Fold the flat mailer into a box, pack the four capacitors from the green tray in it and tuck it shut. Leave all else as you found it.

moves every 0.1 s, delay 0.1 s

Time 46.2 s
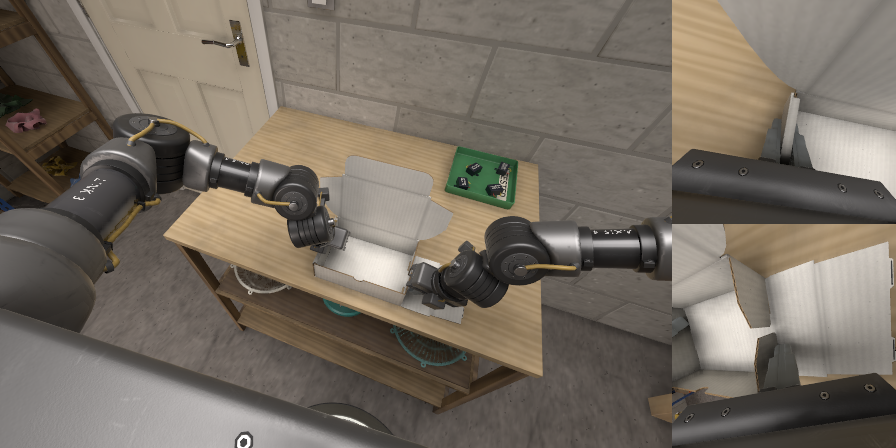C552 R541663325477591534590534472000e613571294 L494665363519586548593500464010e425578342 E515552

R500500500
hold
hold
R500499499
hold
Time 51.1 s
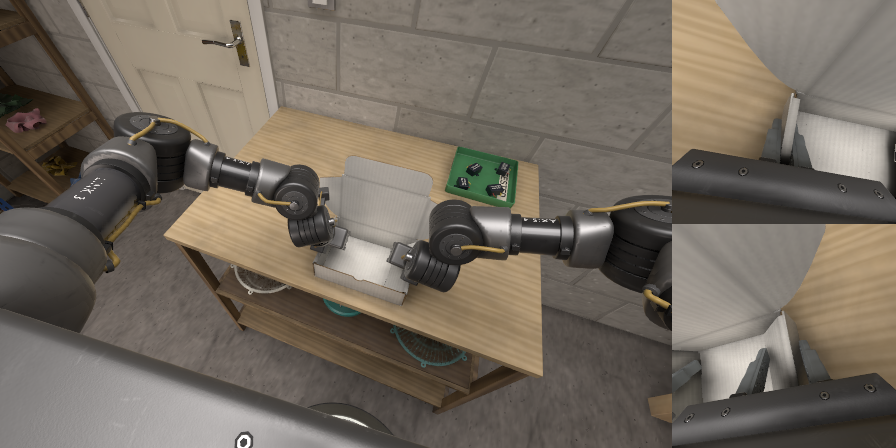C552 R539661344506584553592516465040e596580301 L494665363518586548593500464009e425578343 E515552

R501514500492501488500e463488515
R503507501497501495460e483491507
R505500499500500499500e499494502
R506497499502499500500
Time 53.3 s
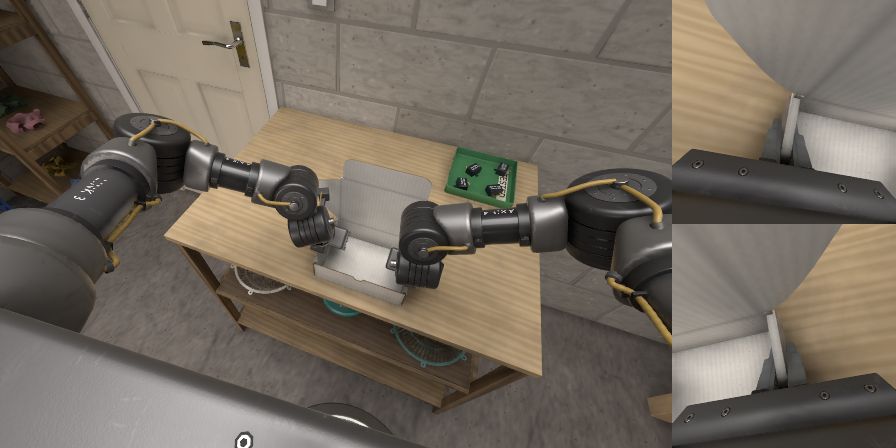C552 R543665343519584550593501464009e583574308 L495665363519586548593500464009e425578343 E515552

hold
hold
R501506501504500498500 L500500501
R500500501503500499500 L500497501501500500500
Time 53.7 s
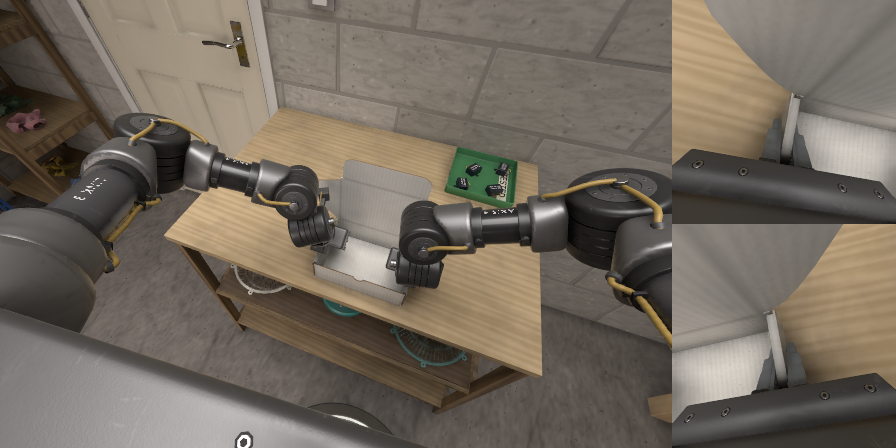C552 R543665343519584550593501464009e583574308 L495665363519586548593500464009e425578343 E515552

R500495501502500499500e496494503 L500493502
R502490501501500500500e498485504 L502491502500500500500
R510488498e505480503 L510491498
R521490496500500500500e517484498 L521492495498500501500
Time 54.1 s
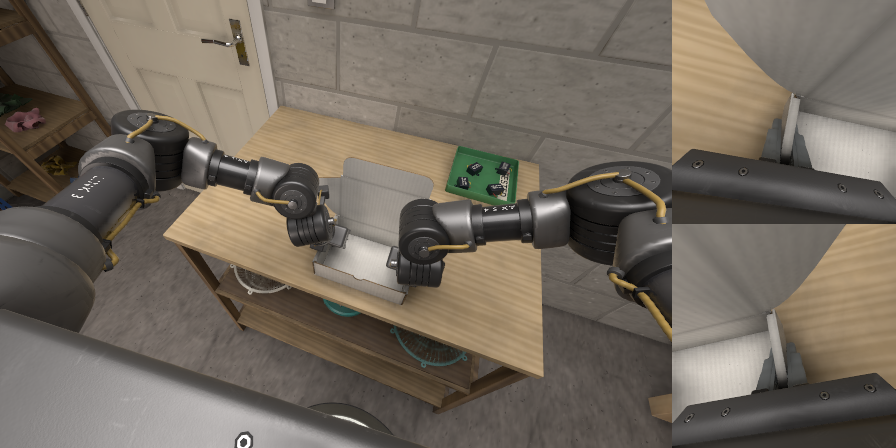C552 R543662342519584550593501464009e582571307 L495662363519585549593500464009e425577342 E515552

R534491494e532486493 L534492493
R544489493 L544490492
R548488492e550490482 L548488491
R547487492e551492478 L547487491
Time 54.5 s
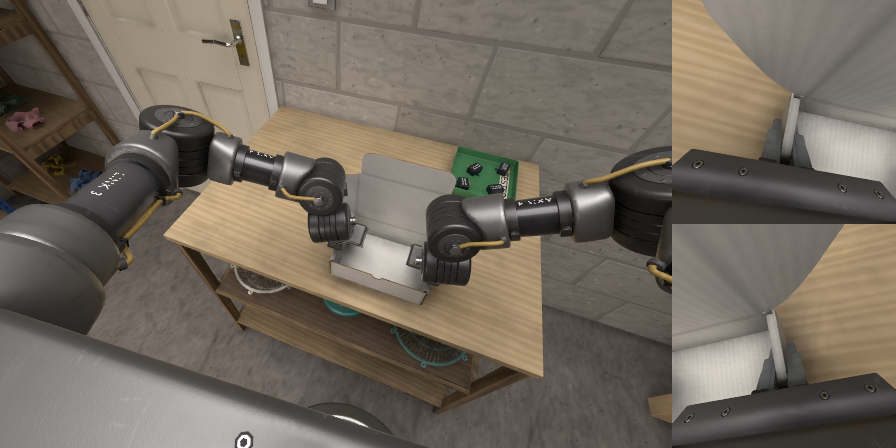C552 R555658340519585550593501464009e593565305 L507659361519585548593500464009e438575343 E515552

R543488492 L543488491
R538489493 L538490492
R530492495 L530493494500500500500
R522494497501499500500 L521495496
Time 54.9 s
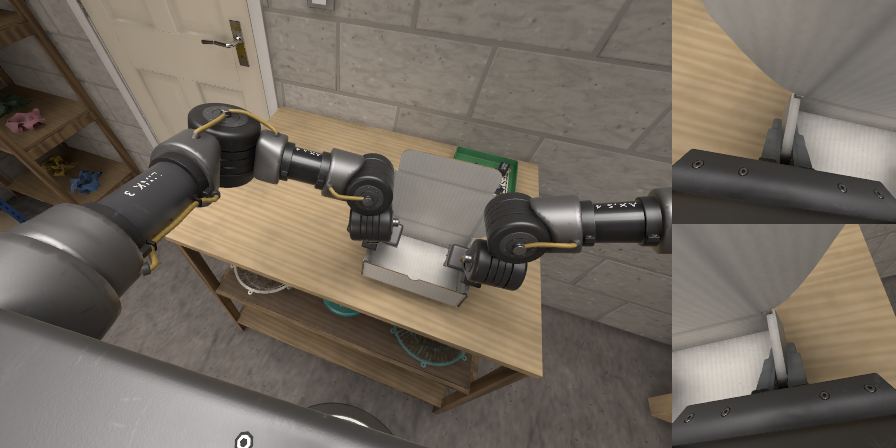C552 R572654337519585550593501464009e612561297 L524654358518586548593500464009e456574342 E515552

R512496499 L511497498
L504499499499500500500
hold
hold
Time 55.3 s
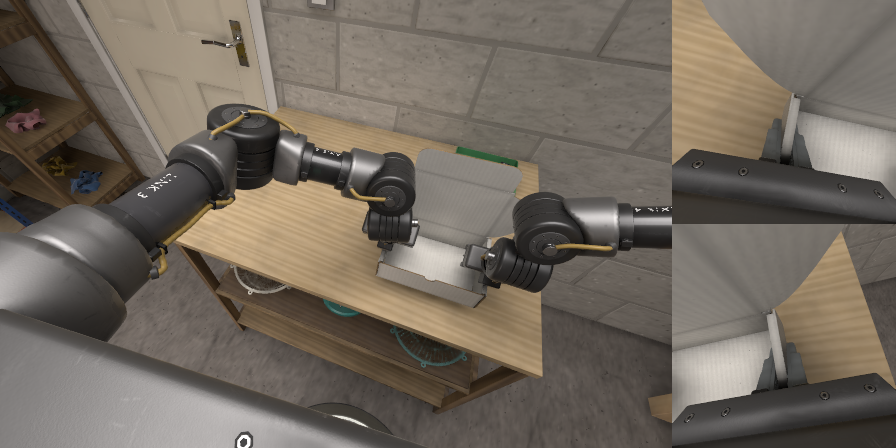C552 R578652336518584550594501465009e618560292 L530653357518585549593500464009e462573340 E515552

hold
hold
L500500499
L499500498
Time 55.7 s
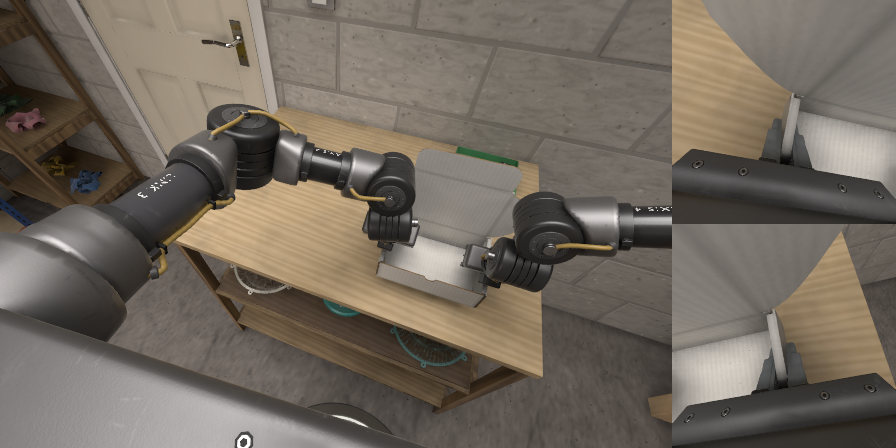C552 R579652336519585550594500465009e618560292 L530653357518586548593500464009e462573340 E515552

L499500498
L500500498
hold
hold
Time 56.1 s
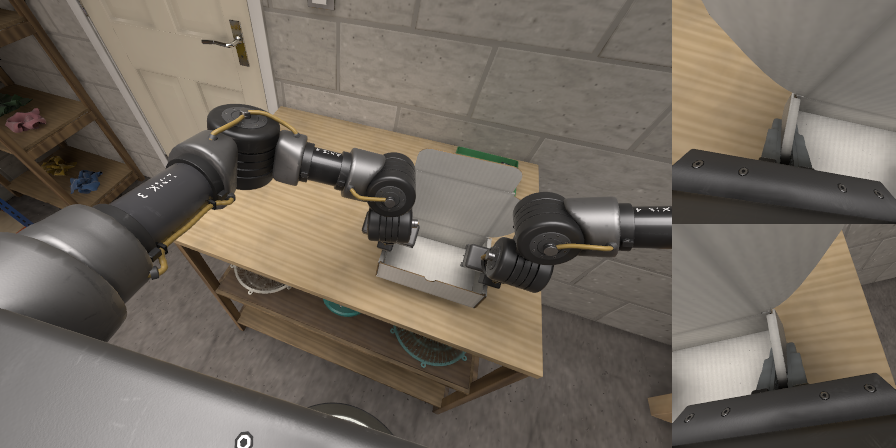C552 R579652336518585550594500465009e618560292 L530653356518586549594500465009e462573340 E515552

hold
B503500500
B513500500
B528500500
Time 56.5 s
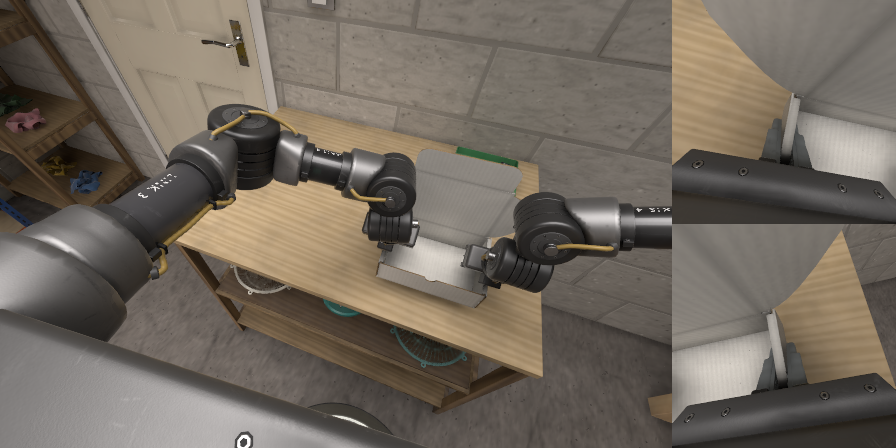C552 R579652336518584550594500465009e618560292 L530652356518585549594500465009e462573340 E515552

B537500500
R501503505 B536500501
B523500501
B509500503
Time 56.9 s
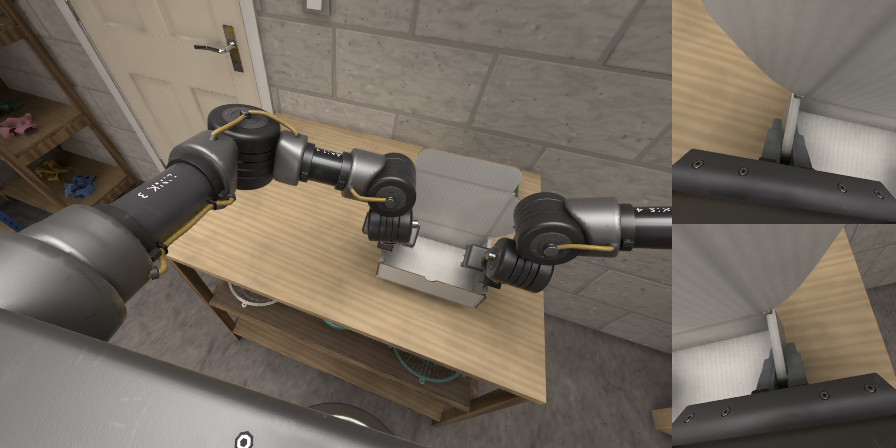C552 R578653336518585550594500465009e618560291 L530653356518586548594500465009e462573338 E515552

B501500511
B500500524
R496496495 L496497494 B502500538
R497500504501500500500 B503500550
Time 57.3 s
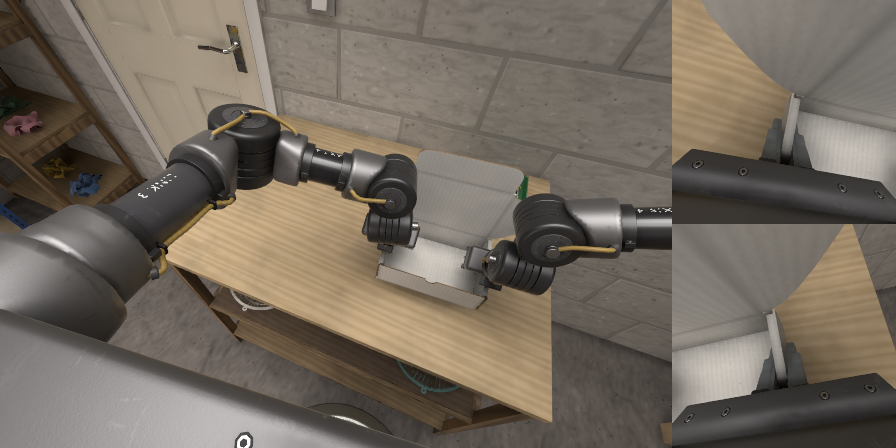C552 R578652335518584550594501465009e617559292 L529652355518585549594500465009e461573339 E515552

B505500560
R500504507 L500505505 B505500568
B505500573
B505500577
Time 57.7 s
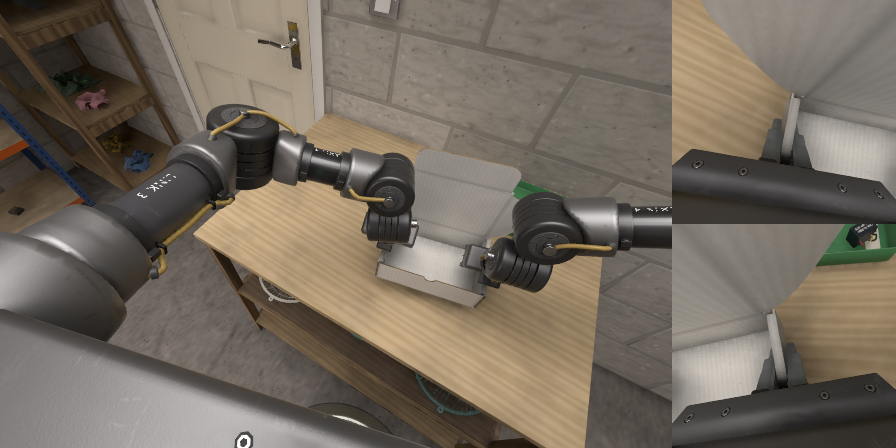C552 R578653336518585550594501465009e617560291 L529653356518586548594500465009e461573338 E515552

B505500578
R500500502 B505500576
R501501503501500500500 L501502501 B505500571
B505500565
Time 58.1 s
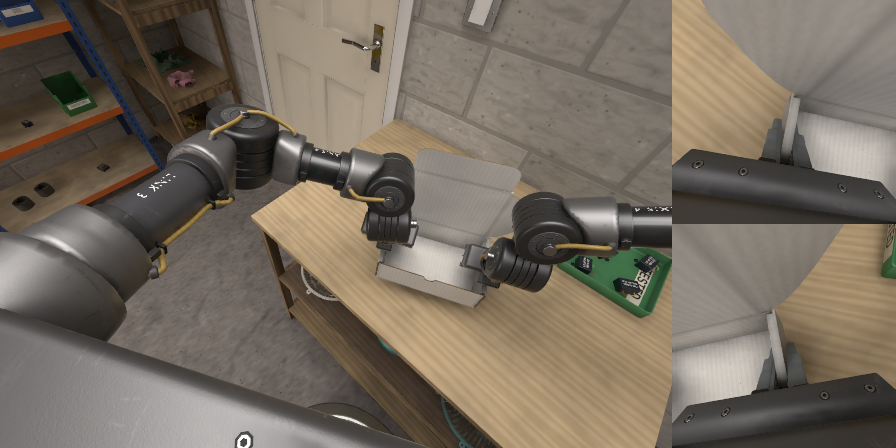C552 R578652336518584550594500465009e618560292 L530653356518585549594500465009e462573340 E515552

B504500556
B503500545
R501500499 L501499498 B502500532
B501500518
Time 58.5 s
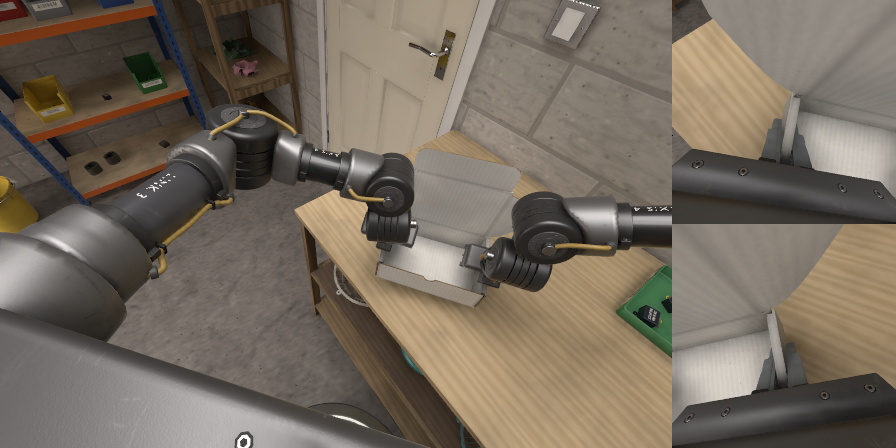C552 R578652337518584550594500465009e618560292 L530653356518585549594500465009e462573340 E515552

R502500499 L503500498
R502499499
hold
hold
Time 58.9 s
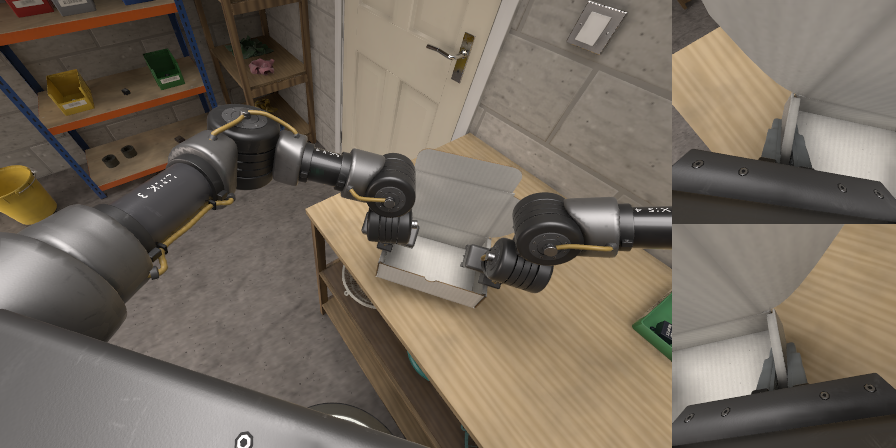C552 R578652336518584550594500465009e618560292 L530653356518585549594500465009e462573340 E515552

hold
R499504500 L499505500500500500500
R500510500 L500510500
R499516500 L499516500
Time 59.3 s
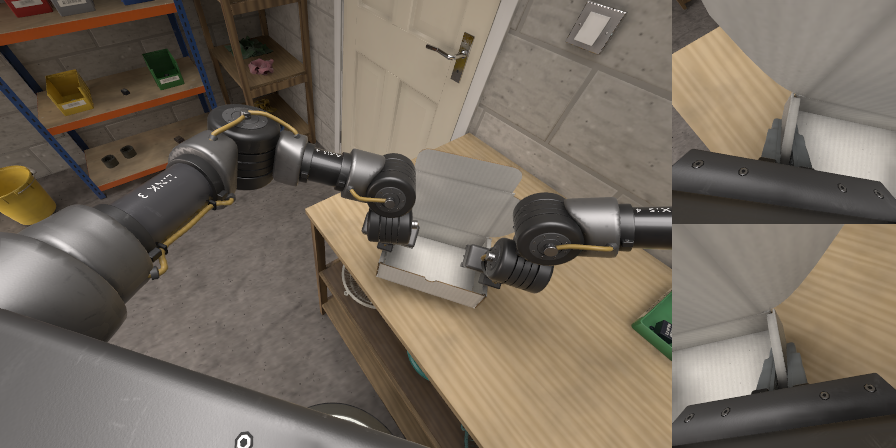C552 R579653336518584551594500465009e618560292 L530653356518585549594500465009e462574340 E515552

R499519500 L499519500
R498521500 L498522500499501500500
R498521500 L498521500
R499516500 L499516500
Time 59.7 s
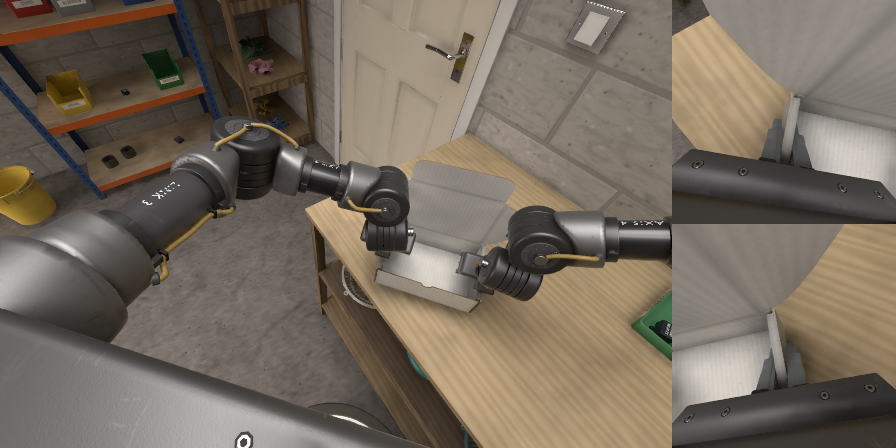C552 R578660336518584551594500465009e618566292 L529660356519585549594500465009e461578339 E515552

R500511499 L500511499499500501500
hold
R500504500 L500504499
hold
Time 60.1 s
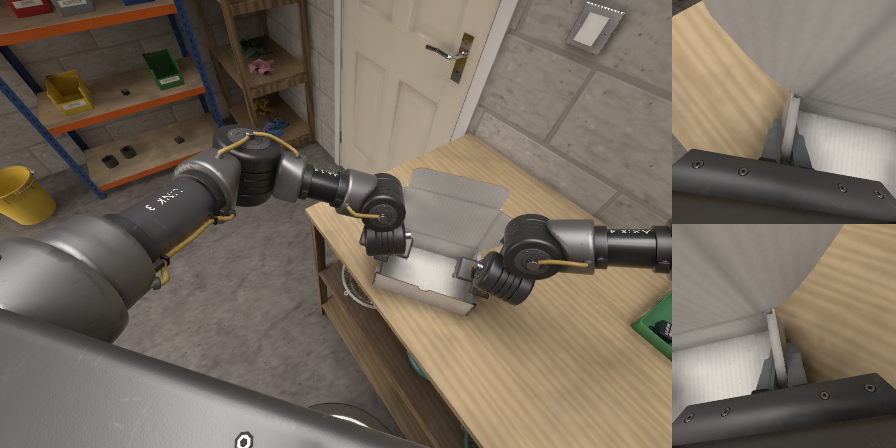C552 R578665337518585549594501465009e618570291 L529665357518586547594500465009e461581338 E515552

hold
E498500
E482500
E452500
E418501
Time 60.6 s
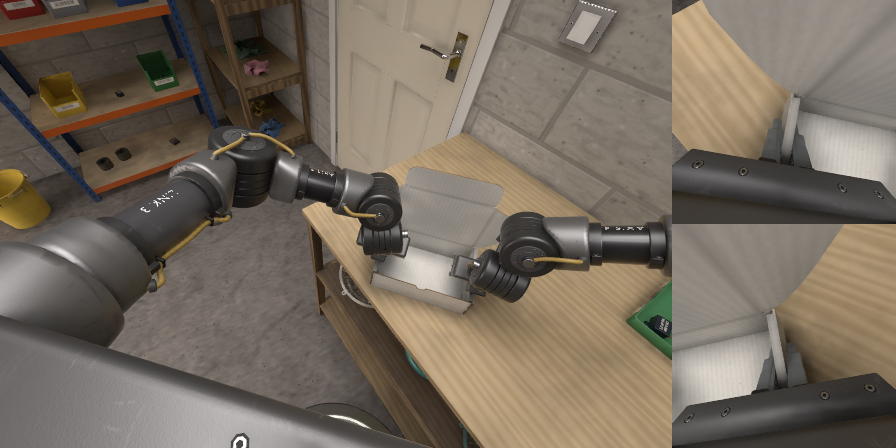C552 R574664339516585550595501468009e615570295 L525665358516586548595500468009e458581337 E513552

E392501
E382501
E391501
E419501
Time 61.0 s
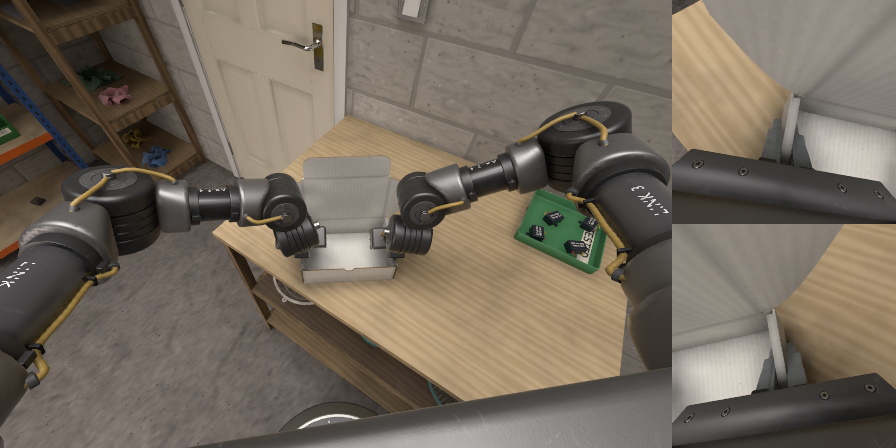C552 R521664362493585552599501511009e576570340 L468665358494586550599500511009e416581311 E488553

hold
hold
hold
hold
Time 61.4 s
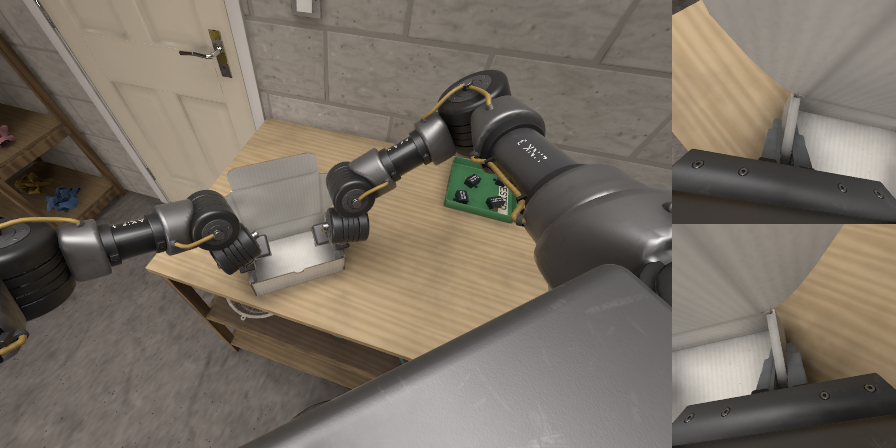C552 R492664364482585550595501532009e551569354 L441665349484586548595500532009e400581292 E476553

hold
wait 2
R500503500502501501490 L502497497503500501521
L503493494505500501500
R501503500501501501500 L503492494
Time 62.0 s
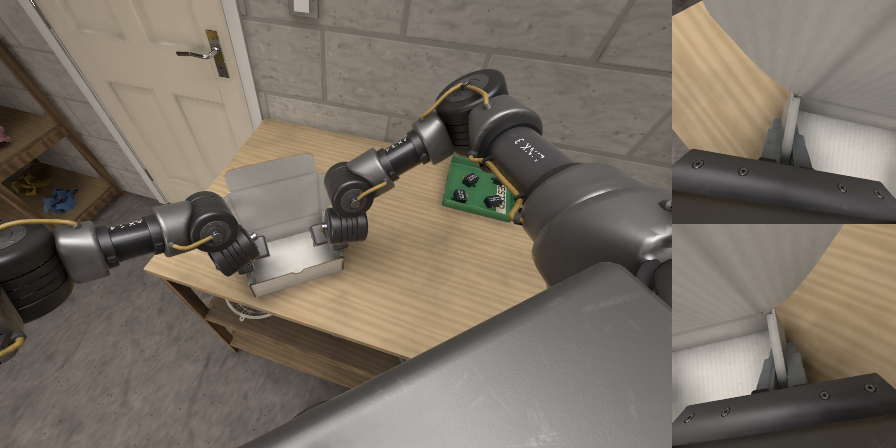C552 R491664364482584550594501533009e551569354 L441664348483586548594500533011e400581291 E476553

L501494497
L501492497501500501500
L502486494
L504477489e500485505
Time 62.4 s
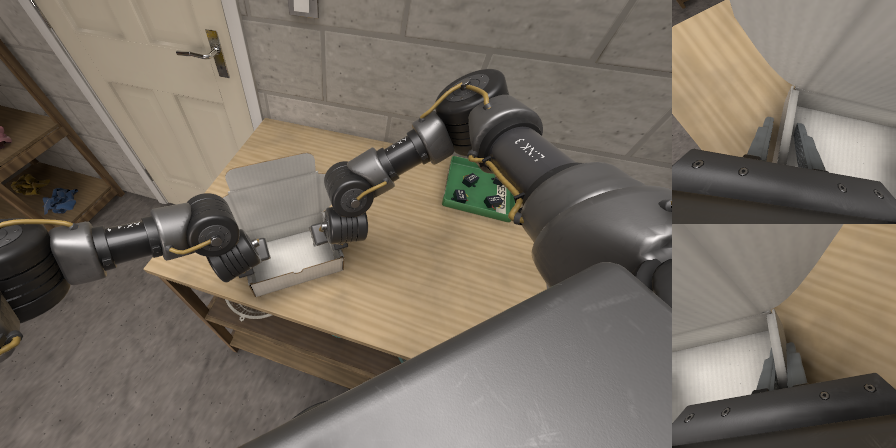C552 R491664364482585550595501532009e551569354 L442661345482584551595500533030e399580291 E476553

L504472486e502472509
R500502500 L502472485499499498500e501464509
L499474485497496495500e496463506
L492480485493490488500e482463499
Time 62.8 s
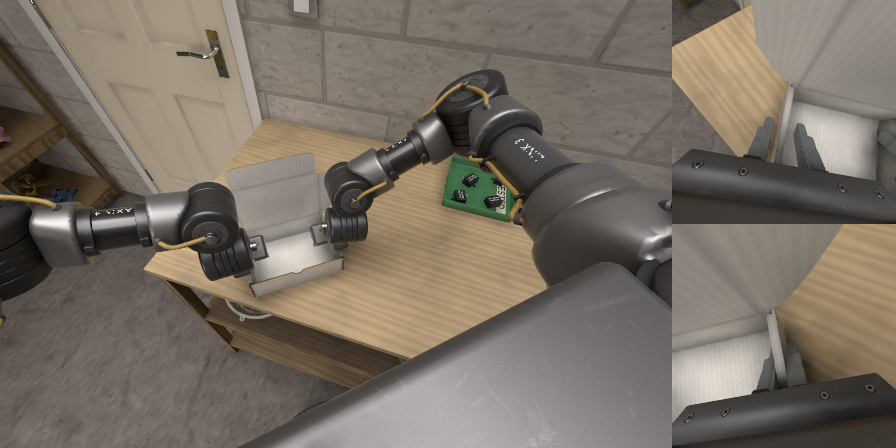C552 R491664364482585550595501532009e551570354 L443650340484584551594498533030e399571293 E476553

L487486486489485481520e467473489
L479491488487483476500
L474495490486482475500
L470497491486482475500
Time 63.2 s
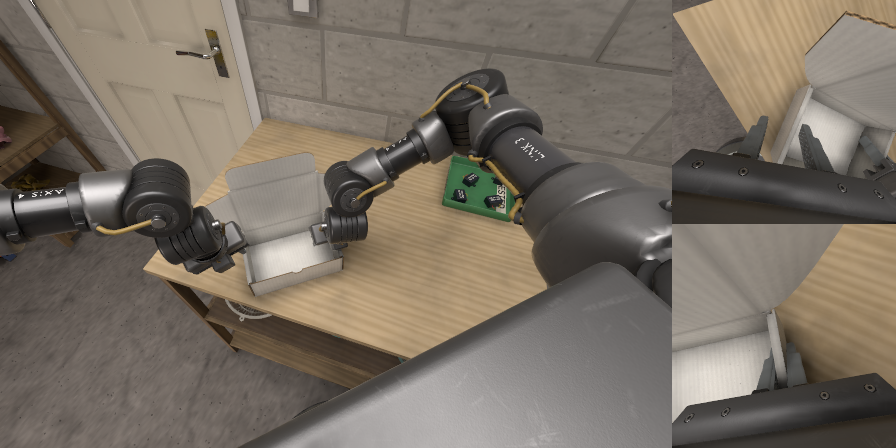C552 R491664364482585550595501532009e551569354 L437644334498593537583481552050e388560289 E476553

L470498493487482475500
L472498497487482475500
L475498501487482475500
L479497509487482475500
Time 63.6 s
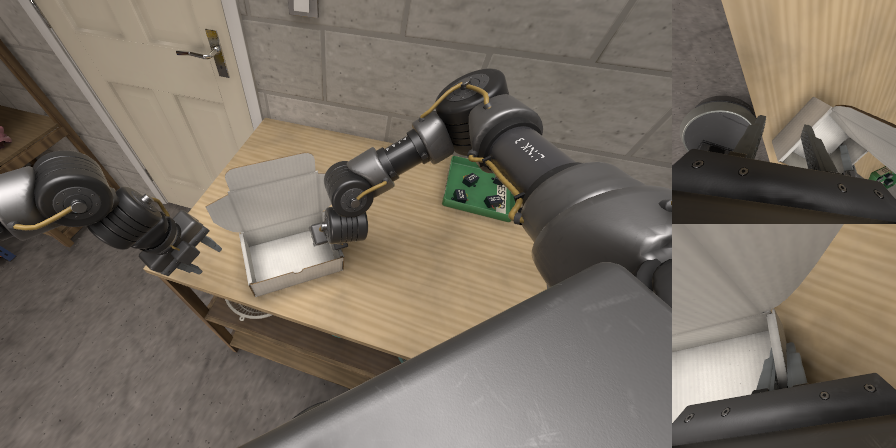C552 R491664364482585550595501533009e551569354 L426643332523595522558469575050e370564276 E476553

L484497516487482475500
L490497524487482476500
L493496529487482476500
L495496533488482476500
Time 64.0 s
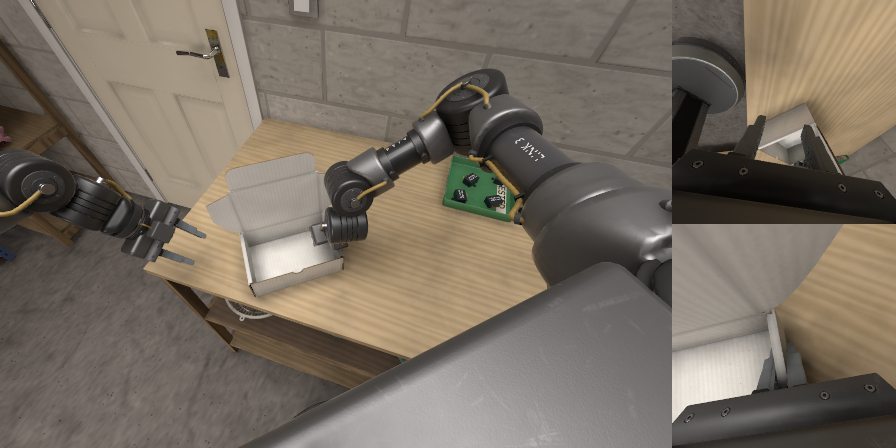C552 R491664364482585550595501533009e551569354 L420642339550585515525470592050e367568271 E476553

L495496535488482475500
L496497535487482475500
L498496534487482476500e543503532
L504495532488482477500e541507526
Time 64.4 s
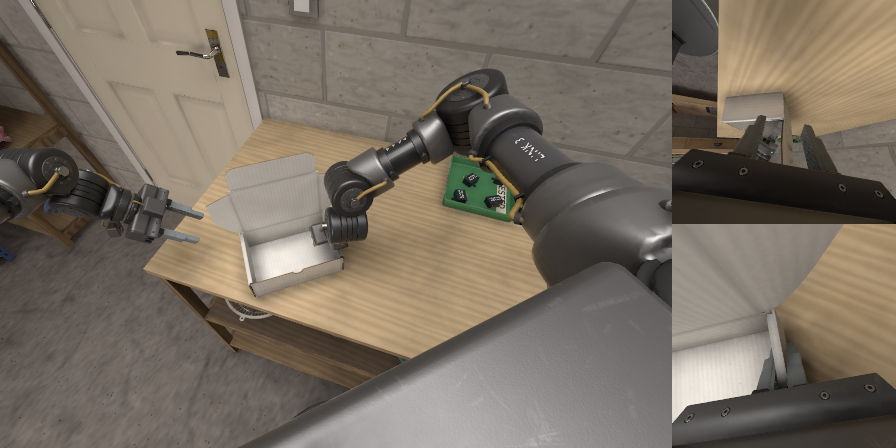C552 R491664364482585550595501533009e551569354 L419641353573566516493484598050e378572280 E476553

L508495526490484479500e536514517
L514499519493490487500
L517501513
L518502509500499499500
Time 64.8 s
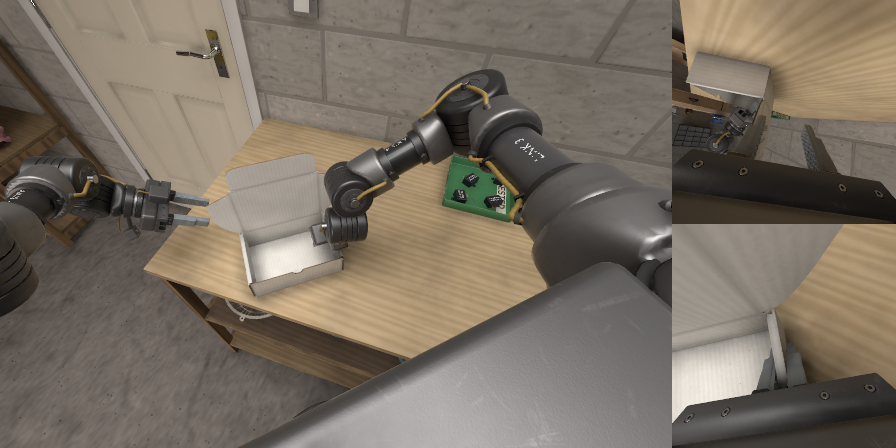C552 R491664364482585550595501533009e551569354 L422639362583550523474500597050e393576289 E476553

L515502505
hold
L503500501
hold
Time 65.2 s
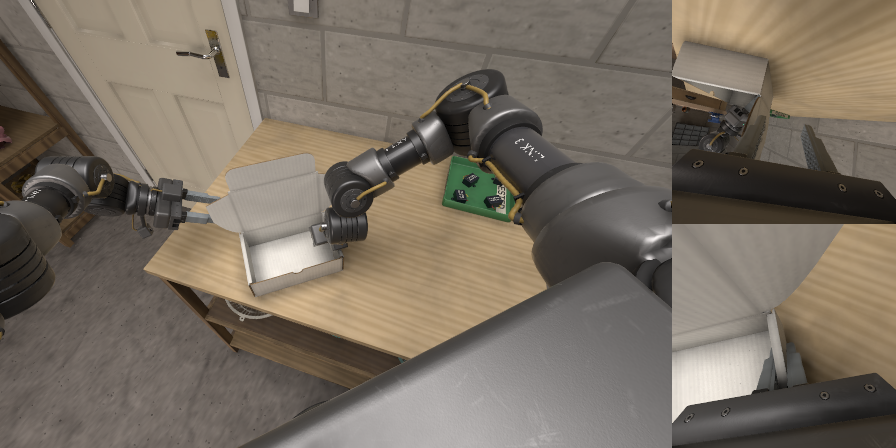C552 R491664364482585550595501533009e551569354 L427640364584550523473500596050e396577290 E476553

hold
L500500500
L500500499
L503501495
L507501490
L508500485
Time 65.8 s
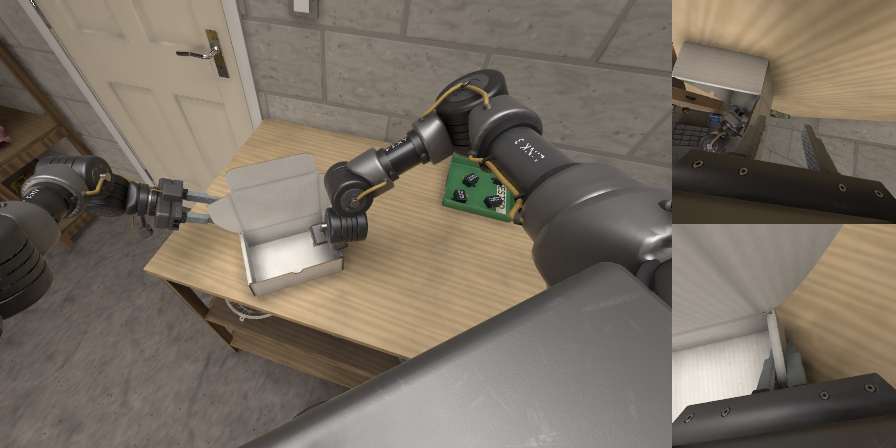C552 R491664364482585550595501532009e551569354 L428640363584550523473500596050e395577290 E476553

L507497482499500500500
L509492481
L512487483
L517482486
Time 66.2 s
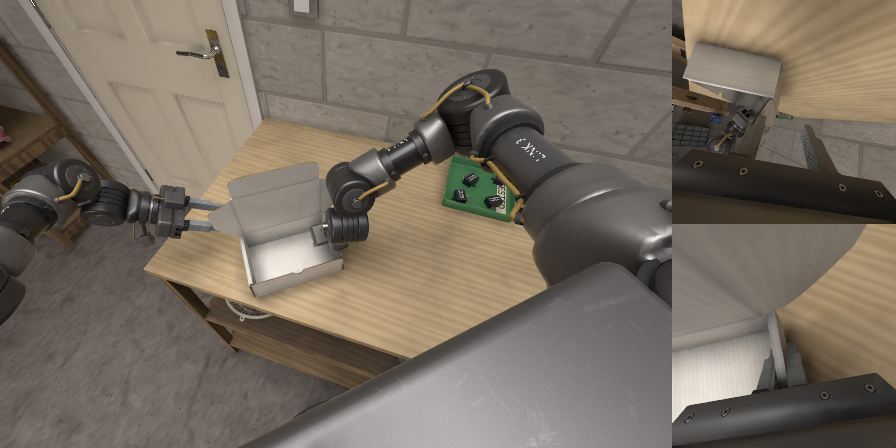C552 R491664364481585550594501534009e552569354 L431639357583550524473500596049e385583282 E476553

L521479490500501499497e492514485
L525479493500501499500e498511492
L525482498500501499490
L524486501
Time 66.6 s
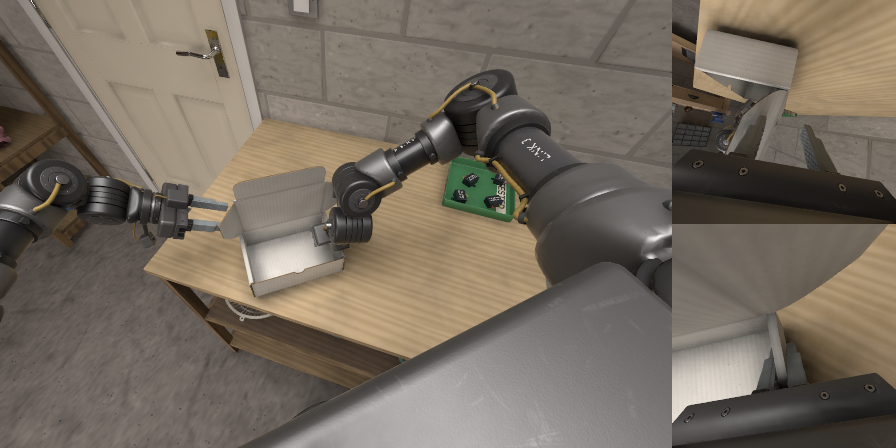C552 R491664363478584550594505535009e554570354 L438632353583551524473500596046e379589275 E476553

L522492504499500498491
L519497506
L516501508500500499490
L512503509
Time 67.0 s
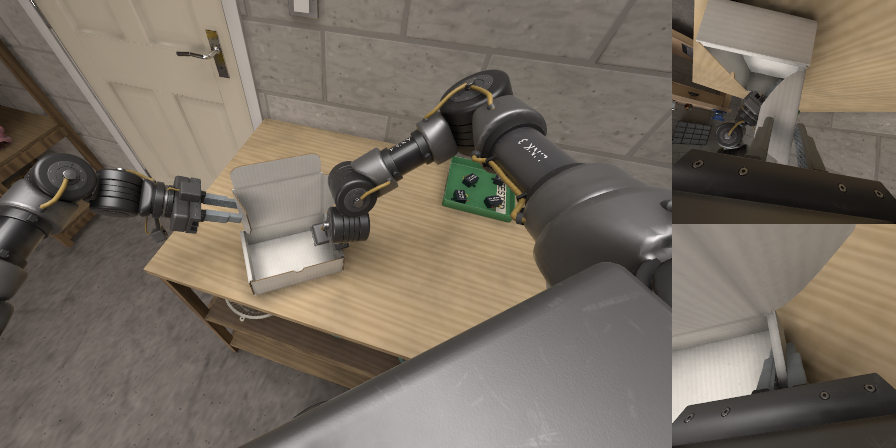C552 R492664364481585549595503532009e552570354 L445628354583550523473500596030e382590276 E476553

L509504509500500500490
L505504508499500500479
L502503506
hold
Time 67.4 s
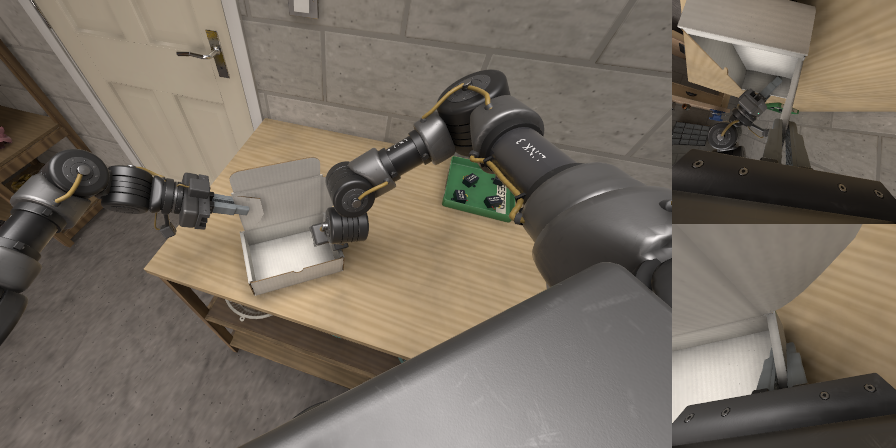C552 R492664364482585549595502532009e552570354 L448629357583550524473500596006e385588279 E476553

hold
L503502502
hold
L503504502
L503506502
